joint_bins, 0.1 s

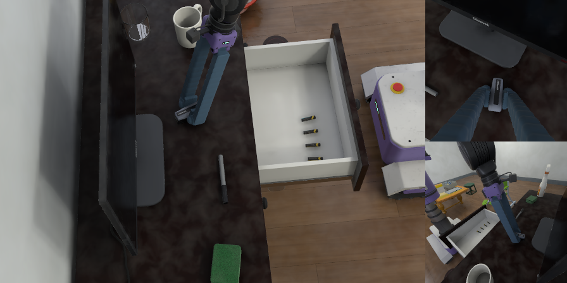R joints -9 67 88 -144 -7 -48, 914 174 650, 31 13 -94, 37 -93 0, 29. Torso joints 209. Camera 828 1018 2018, 3 -47 -88, -100 7 -7

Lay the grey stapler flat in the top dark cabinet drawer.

128 127 129 129 128 127 34 128
